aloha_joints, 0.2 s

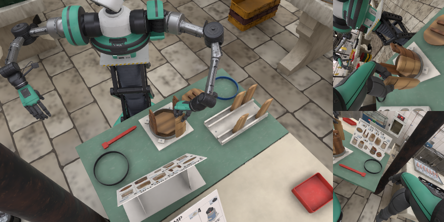R joints -47 73 56 119 99 -67 -9, 371 -369 298, -7 15 -99, 91 42 0, 96, tips 15 -12 123, 21 106 124, 4 106 125, -13 107 122, -28 104 102. L joints 101 63 -115 83 137 -81 -136, 447 293 223, 27 -24 -93, 74 67 4, 9, tips 15 -35 125, 24 -58 126, 7 -60 125, -10 -42 56, -22 -42 51. Torso joints 403. Base. Camera 1087 218 1287, -54 0 -84, 6 100 -3
[1.764, 1.099, -2.004, 1.447, 2.390, -1.411, -2.378, 0.09, 0.015, -0.035, 0.125, 0.024, -0.058, 0.126, 0.007, -0.060, 0.125, -0.010, -0.042, 0.056, -0.022, -0.042, 0.051, -0.817, 1.267, 0.979, 2.071, 1.721, -1.168, -0.160, 1.00, 0.015, -0.012, 0.123, 0.021, 0.106, 0.124, 0.004, 0.106, 0.125, -0.013, 0.107, 0.122, -0.028, 0.104, 0.102, 0.403, 0.000, 0.000, 0.000]

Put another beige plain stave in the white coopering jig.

[1.727, 0.918, -1.999, 1.326, 2.387, -1.552, -2.590, 0.00, 0.017, -0.050, 0.120, 0.023, -0.050, 0.124, 0.006, -0.053, 0.123, -0.011, -0.042, 0.056, -0.022, -0.042, 0.051, -0.815, 1.266, 0.982, 2.072, 1.722, -1.171, -0.160, 1.00, 0.015, -0.012, 0.123, 0.021, 0.106, 0.124, 0.004, 0.106, 0.125, -0.013, 0.107, 0.122, -0.028, 0.104, 0.102, 0.403, 0.000, 0.000, 0.000]
